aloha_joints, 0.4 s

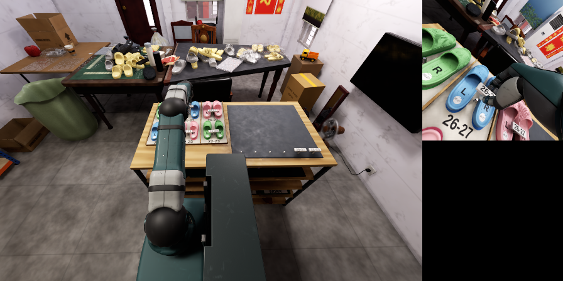R joints 88 62 52 28 0, 97 -772 93, 0 -1 -100, 3 -100 1, 15, tips 16 32 124, 21 61 125, 5 61 125. Torso joints 599. Base. Head -90 50. Camera -60 96 746, 0 -64 -77, -100 0 0
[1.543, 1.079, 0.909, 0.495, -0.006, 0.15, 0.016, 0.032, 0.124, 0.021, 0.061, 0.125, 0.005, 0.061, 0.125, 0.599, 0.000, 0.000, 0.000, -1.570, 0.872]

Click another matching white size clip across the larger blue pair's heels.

[1.541, 1.095, 0.931, 0.453, -0.007, 0.00, 0.018, 0.050, 0.118, 0.020, 0.048, 0.121, 0.005, 0.055, 0.123, 0.599, 0.000, 0.000, 0.000, -1.569, 0.872]
